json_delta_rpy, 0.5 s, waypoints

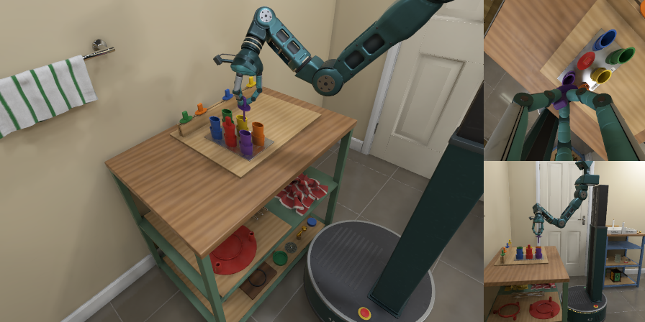R 493 223 231, 4 19 -98, 23 -96 -18, 11, tips 0 -14 151, 11 6 150, -12 7 151. Base. Camera -109 806 679, 56 -52 -65, -71 -70 -6

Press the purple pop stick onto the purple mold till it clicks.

{"arm": {"position": {"x": 3.3, "y": 0.3, "z": -8.7}, "rotation": {"roll": -0.3, "pitch": 1.1, "yaw": 2.3}, "grip": 0.00, "thumb": {"thumb_x": 0.0, "thumb_y": 7.0, "thumb_z": -3.2}, "index": {"index_x": -8.0, "index_y": -3.0, "index_z": -3.0}, "middle": {"middle_x": 10.0, "middle_y": -7.0, "middle_z": -6.0}}, "base": {"forward": 0.2, "left": 0.0, "turn_left": 0.0}}
